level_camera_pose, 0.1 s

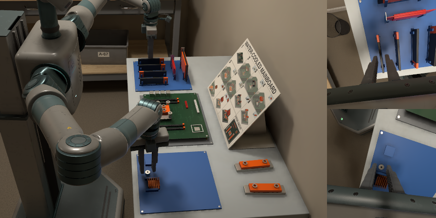R -21 976 908, 0 100 1, 97 0 25, 31. L -34 940 1653, 0 100 0, 10 0 -99, 23. Base. Camera 1863, 2 61 79, 100 -4 0
R495744477500600501597500525031 L492735663500600500510500401023 B500500500

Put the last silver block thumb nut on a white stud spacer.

R495747477500600501597500525031
